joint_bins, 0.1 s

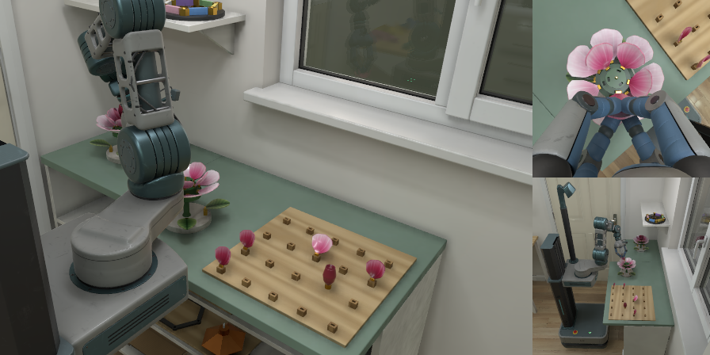R joints -18 -57 4 129 36 57 -142, 399 219 191, 24 -33 -91, -97 -16 -20, 3, tips 0 -10 156, 11 0 156, 0 12 158, -13 0 157. Torso joints 578. Base. Camera -416 -664 771, 73 51 -47, 59 -81 4

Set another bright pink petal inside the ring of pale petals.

128 129 131 129 125 124 131 0 128 128 128 128 128 128 128 128 128 128 128 128 128 128 128 128
